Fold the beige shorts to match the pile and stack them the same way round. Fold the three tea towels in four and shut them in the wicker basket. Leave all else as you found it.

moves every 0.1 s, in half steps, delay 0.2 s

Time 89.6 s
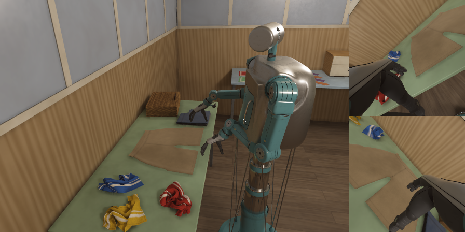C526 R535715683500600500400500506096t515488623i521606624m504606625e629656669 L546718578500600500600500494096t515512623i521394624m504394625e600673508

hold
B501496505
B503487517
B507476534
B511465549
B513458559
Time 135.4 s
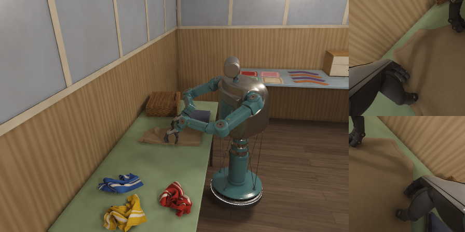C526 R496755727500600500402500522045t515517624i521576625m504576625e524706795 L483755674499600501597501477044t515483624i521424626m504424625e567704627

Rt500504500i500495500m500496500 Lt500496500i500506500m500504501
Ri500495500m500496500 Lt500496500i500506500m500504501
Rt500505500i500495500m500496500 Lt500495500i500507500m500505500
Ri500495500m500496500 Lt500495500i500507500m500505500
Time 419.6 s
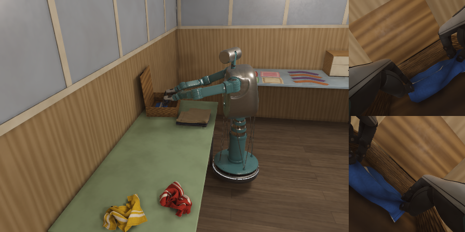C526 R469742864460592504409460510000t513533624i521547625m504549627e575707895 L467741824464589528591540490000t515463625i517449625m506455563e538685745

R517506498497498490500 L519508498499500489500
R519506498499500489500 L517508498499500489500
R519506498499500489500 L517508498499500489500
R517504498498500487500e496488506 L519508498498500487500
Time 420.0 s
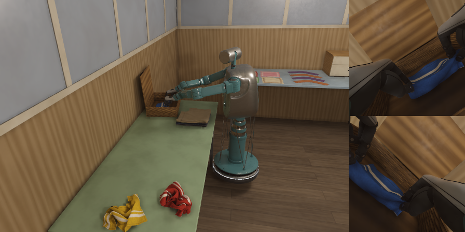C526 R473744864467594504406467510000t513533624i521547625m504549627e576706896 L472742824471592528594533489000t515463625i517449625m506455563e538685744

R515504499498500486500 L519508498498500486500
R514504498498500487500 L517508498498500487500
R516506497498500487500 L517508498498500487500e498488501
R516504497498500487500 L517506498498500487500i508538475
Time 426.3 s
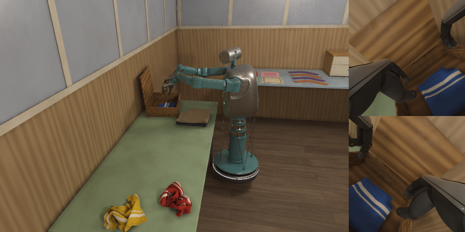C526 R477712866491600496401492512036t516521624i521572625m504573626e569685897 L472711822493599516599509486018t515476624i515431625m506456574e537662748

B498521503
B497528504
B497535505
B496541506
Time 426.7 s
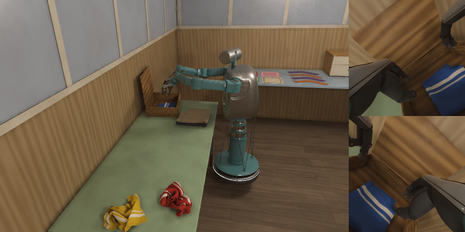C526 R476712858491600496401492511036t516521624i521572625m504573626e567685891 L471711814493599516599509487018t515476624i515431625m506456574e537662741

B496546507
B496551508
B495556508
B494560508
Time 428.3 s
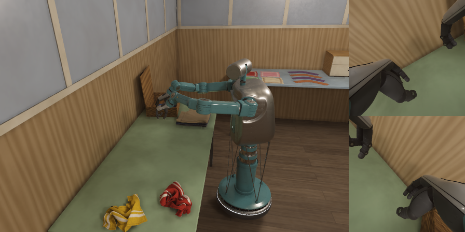C526 R464712732492600496400492500036t516521624i521572625m504573626e552685777 L464711688491598515600509498018t515476624i515431625m506456574e537662625

B496546507
B496540506
B497534505
B498528504
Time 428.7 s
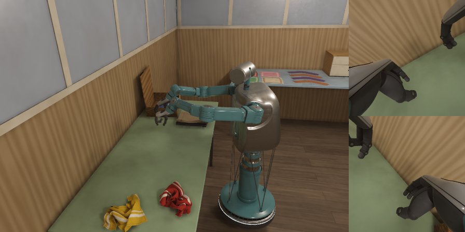C526 R464712705492600495400492498036t516521624i521572625m504573626e550685752 L465711661491598515600509500018t515476624i515431625m506456574e539662599

B498521503
B498514502
B499507501
B502504502
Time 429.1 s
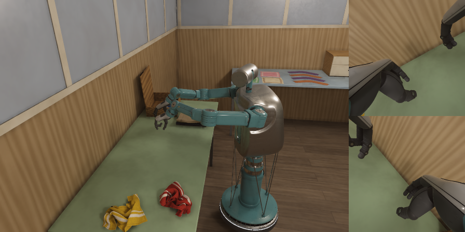C526 R464712692492600495400492497036t516521624i521572625m504573626e549685737 L465711648491598515600509501018t515476624i515431625m506456574e540662585

B505508505
B509516509
B513525514
B517533519
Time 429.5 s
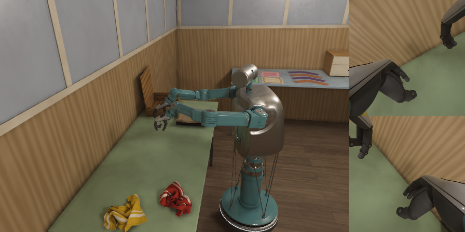C526 R462712687492600495400492496036t516521624i521572625m504573626e548685734 L464711643491599514600509502018t515476624i515431625m506456574e540662581

B521540523
B524545526
B526550529
B528554531
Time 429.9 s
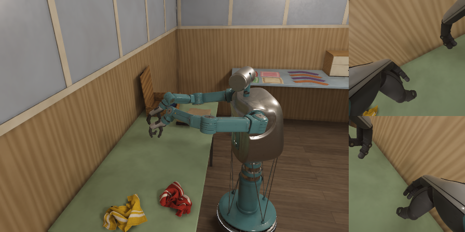C526 R451712661492600494401492489036t516521624i521572625m504573626e535685715 L456711617490599514599509508018t515476624i515431625m506456574e537662562

B530557533
B530559534
B530560534
B530559533
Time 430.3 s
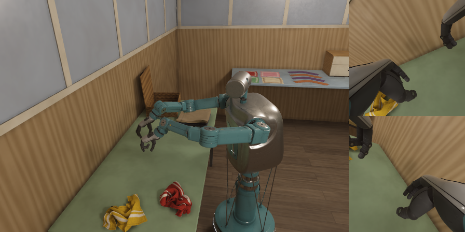C526 R438712617493600494402492480036t516521624i521572625m504573626e517685681 L447711574488599513598509518018t515476624i515431625m506456574e533662529

B529556533
B528553531
B526550529
B523545526
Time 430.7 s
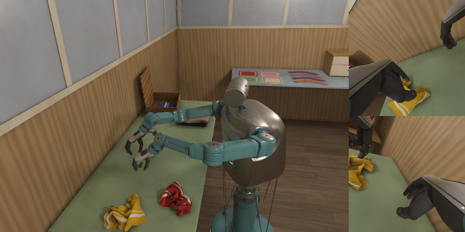C526 R429712571494600493405492470036t516521624i521572625m504573626e500685642 L442711529487598512595509528018t515476624i515431625m506456574e532662492

B520539522
B517532518
B514524515
B509516510
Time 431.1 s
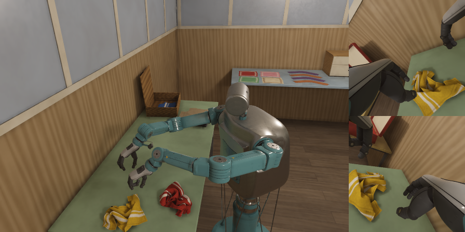C526 R425712536494600493408492462036t516521624i521572625m504573626e490685610 L442711495486598511593509536018t515476624i515431625m506456574e535662464

B505508505
hold
hold
hold
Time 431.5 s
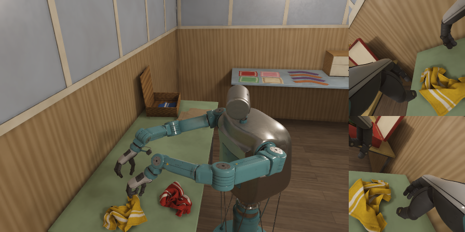C526 R424712524494600493409492460036t516521624i521572625m504573626e487685598 L442711484486598510592509538018t515476624i515431625m506456574e536662453

hold
hold
hold
hold
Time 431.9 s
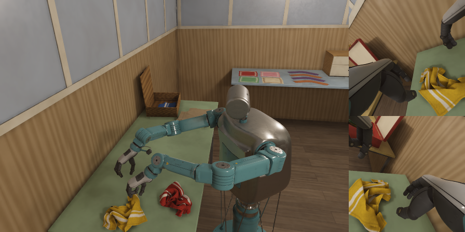C526 R424712525494600492409492460036t516521624i521572625m504573626e487685598 L442711484486599510592509538018t515476624i515431625m506456574e536662453

B503503501
B513511503
B524521506
B532527508
B533528508
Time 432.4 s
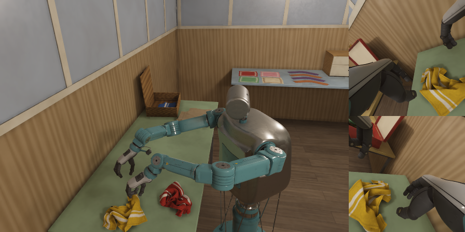C526 R423711522494599492409491460036t516521624i521572625m504573626e485685595 L441710482486599510592510538018t515476624i515431625m506456574e535662450

B526522506
B514512503
hold
hold
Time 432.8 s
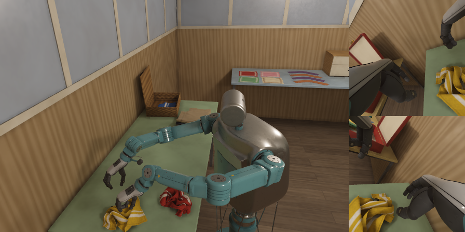C526 R414712502495600493410492458036t516521624i521572625m504573626e476685577 L433711462486599510591509540018t515476624i515431625m506456574e528662433

hold
hold
hold
hold
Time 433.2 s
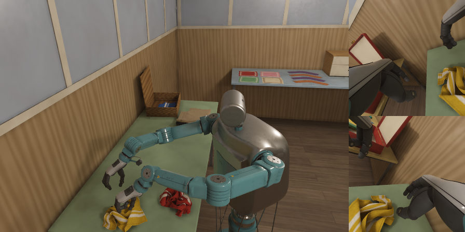C526 R414711501494600492410492458036t516521624i521572625m504573626e475685576 L433711462486598510591509540018t515476624i515431625m506456574e528662432

hold
Rt500499500i500502501m500499499
Rt499491501i498511502m500488492
Rt499479501i496523501m501477477
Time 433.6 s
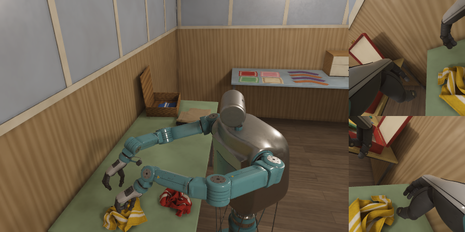C526 R414712501494600492410492457036t516521624i521572625m504573626e475685576 L433711461486599510591509541018t515476624i515431625m506456574e528662432

Rt500471499i495527498m502473460
Rt501474498i496522497m502484461
Rt501484497m501495475
Rm501498490
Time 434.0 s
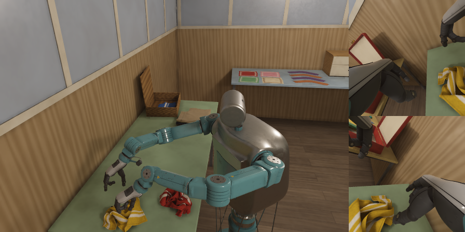C526 R414712501494600492410492457058t515499625i517597626m505546595e475685576 L433711461486599510591509541018t515476624i515431625m506456574e528662432

Rm500499494
Ri500501500
Rt499504501i499495501 Lt500499500i500501500
R502504504500496500500t499512502i499489502 L502504504t500496499i500504499
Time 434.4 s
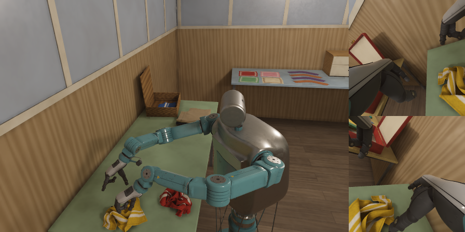C526 R414712501494600492410492457071t516488623i516605624m506544576e475685576 L433711461486599510591509541018t515476624i515431625m506456574e528662432

R503508510503490501500t500517501i500488501 L505508511499500498500t500499500i500501500
R504512518503482501500t500515501i500492500 L507516519498498496500t500494499i500506499
R505516524503476501500t500511500i500496498 L509520524497498495500t501485496i502515496m500500497
R507518528504472500500t500511500i500494499 L512522530496498495500t500501500i499500500m499500500
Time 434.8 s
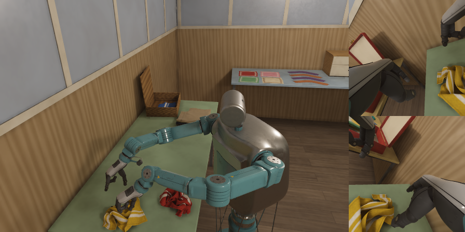C526 R415712502494600493411492454056t515498625i515594627m506544574e475686577 L434712462486599510591509541014t515474624i515433625m506456574e528662433

R507520528504472500500t500513500i500491500 L512522530496498495500t500504501i499496501m500500501
R507520528505472502500t500512500i500488500 L512524530
R507520528505472502500t500510500i500489500 L511524528498500496500
R509520527504472500500t500508500i500489500 L511524528497498495500
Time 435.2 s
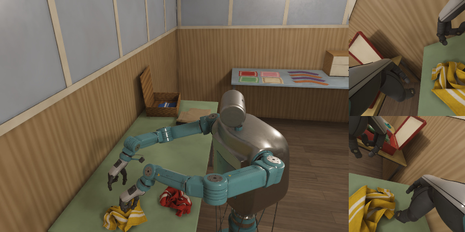C526 R416717508495600495423493436034t515515625i515584626m506544574e475689584 L436717469490599507591507542011t515471624i515435625m506456574e526663436

R507518528504472500500t500505500i500491500 L512522530497498495500
R507518528504472500500t501508498i501488498m500500499 L512522530497498495500
R507520528504472500500t500501500i500497500m501500500 L512524530496498495500
R509520527504472500500t500502499i500496499m501500500 L510524531496498495500
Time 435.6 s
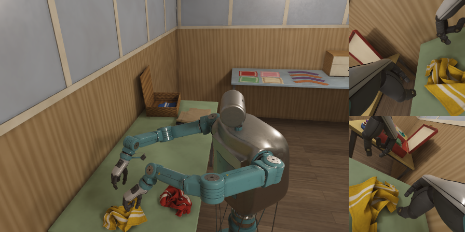C526 R418721514494600498439495421019t515524625i515571626m506544574e476691590 L439722475493600505590504543014t515473624i515434625m506456575e524665439

R507520528504472500500t501515496i502485496m500500498 L509522529497500495500
R508520525504470500500t500501500i500499500m499500500 L510522526497498495500e491502522
R507520523505470502500t501509498i501492498m499500499 L512524525497498495500
R507520523504472503500t499493502i498508502m500500501 L509522524
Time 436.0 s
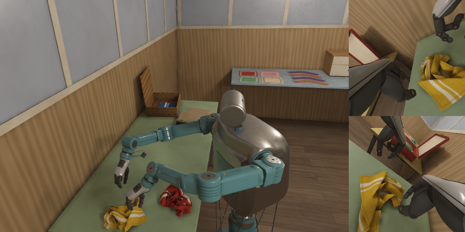C526 R419725520494600500457497410005t516532622i517560623m507544573e477692595 L441727481497600502590502544014t515473624i515434625m506456575e522667443

R506520522503472501500m500500501 L509522523498498496500
R509526518503472501500 L508526521496498497500
R510534515504472503500 L506532517
R509540514502472504500 L504534513
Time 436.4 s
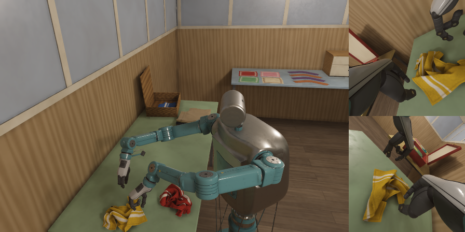C526 R421729525493600501477499403010t515529624i515565625m506544574e477694597 L444732486499600501589500545014t515473624i515434625m506456575e520668448

R509540509500472504500 L504534509
R509538505500472504500 L501532506
R509538505502472504500 L501532506
R508534503501476502500 L503528505
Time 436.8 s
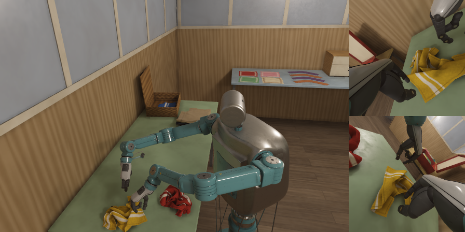C526 R422738527490599500498499400013t515527624i515566625m506544574e478697597 L444739488500600500589500545014t515473624i515434625m506456575e519672450

R505526502499482503500 L502520504
R504514503501488502500 L501512502e500500504
hold
R500500500500500500500
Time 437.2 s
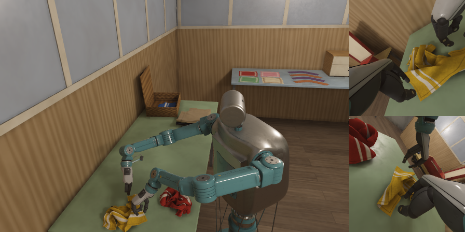C526 R424744528488599498514500401013t515527624i515566625m506544574e479699595 L445744489500600500589500545014t515473624i515434625m506456575e519676451

hold
hold
R498504501 L500504500
R498512501 L500510500
R500520500 L500520500
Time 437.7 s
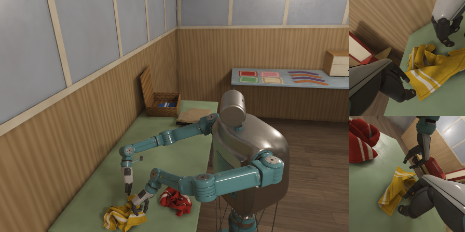C526 R424744528488599498515500401013t515527624i515566625m506544574e479699595 L445744489500600500589500545014t515473624i515434625m506456575e519675452

R500526500 L498526501500502500500
R498530501 L498530501
R496532500 L499532498
R498526501 L499526498501500497500
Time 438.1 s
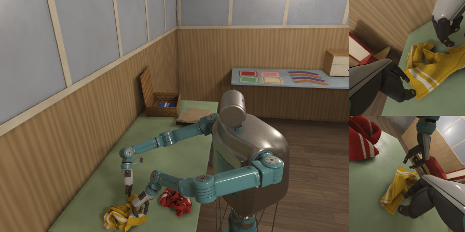C526 R424748528488599498515500401013t515527624i515566625m506544574e480701594 L445748490500600500589500545014t515473624i515434625m506456575e519678453

R500520500 L500520500
R500512500 L500510500500500500500
hold
L500502500
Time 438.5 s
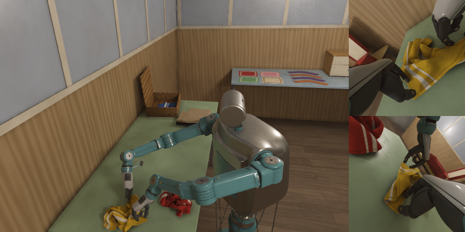C526 R423754528488599498515500401013t515527624i515566625m506544574e480703593 L444754489501600500590499544014t515473624i515434625m506456575e519681454

hold
hold
hold
hold
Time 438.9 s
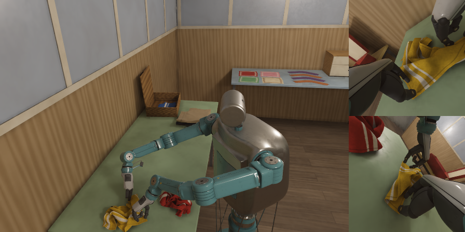C526 R423754528488599498515500401013t515527624i515566625m506544574e480703592 L444754489501600500590499544014t515473624i515434625m506456575e519682454

R499498503
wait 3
R499502498
R499504498 L500502500
R500506500 L500506500
R500506500 L500508500
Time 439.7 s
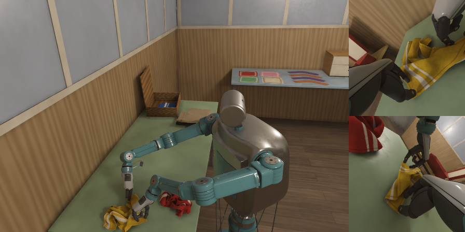C526 R423754529488599498515500401013t515527624i515566625m506544574e480703592 L444754489501600500590499544014t515473624i515434625m506456575e519682454

R500506500 L500506500
R500506500 L500506500
R498506501 L500506500
R498506501 L500508500
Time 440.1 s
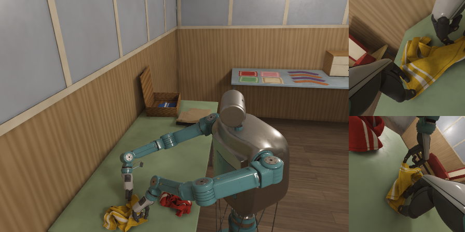C526 R423755528488599498515500401013t515527624i515566625m506544574e481703592 L444756489501600500590499544014t515473624i515434625m506456575e519683454

R498508501
Ri500501501
hold
Rt501499501 Li500498501
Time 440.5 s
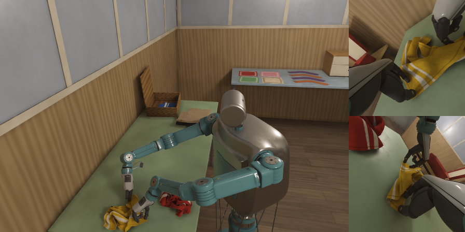C526 R423756528488599498515499401013t515527624i515566625m506544574e481703591 L444756489500600500590500544014t515473624i515434625m506456575e519683454

hold
Ri500502500
hold
Rt500504500i500496500 Lt500496500i500504500
Rt500506500 L500506500t500495500i500505500
Lt500495500i501506500
Rt500506500i500494500 Lt500495500i501506500
Rt500505500i500494500 Lt500496500i501506500
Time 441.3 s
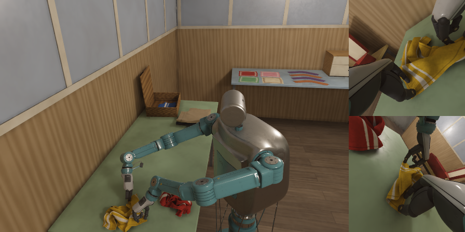C526 R423756528488599498515500401010t515529625i515564626m506544574e480703591 L444756489500600500590500544010t515471624i515436626m506456575e519683454

Rt501506500i501494500 Lt500496500i501506500
R501508502t501507499i501492499 L502508499t500496500i501506500
Rt501506500i501493500 Lt500495500i501506500
Rt500505500i501494500 L503508501t500495500i501506499
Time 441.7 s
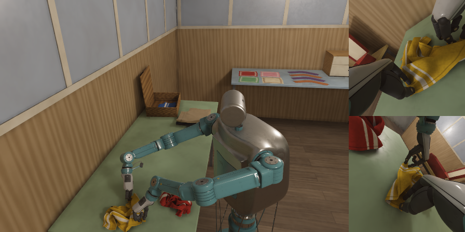C526 R423756528487599497515499401001t515535625i516559626m506544574e480703591 L444756489500600500590500544002t515466624i516443626m506456575e519683454

R499508503t500505500i501494499 Lt500495500i501506499
Rt500507500i501493498 Lt500494500i501506498
Ri500497499 Lt500496499i500505499
R499510503t501512495i502487495m500500499 L500506500t501480492i503521491m500500498
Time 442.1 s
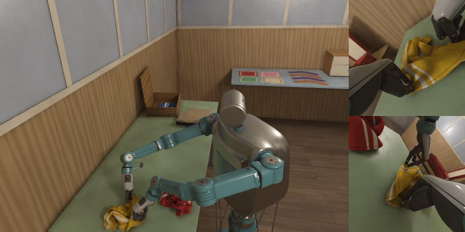C526 R423756528488599498515499401000t515540625i516554626m506544574e481704591 L444756489500600500590500544000t516462625i517447626m506456575e519683454

Rt503529488i505473487m500500497 L500508500t503467484i506533482m500500497
R499508503t506542478i509462476 Lt505461478i508540475
Rt507544477i508463475m500500497 Lm500500497
Rm500500497 Lm500500497
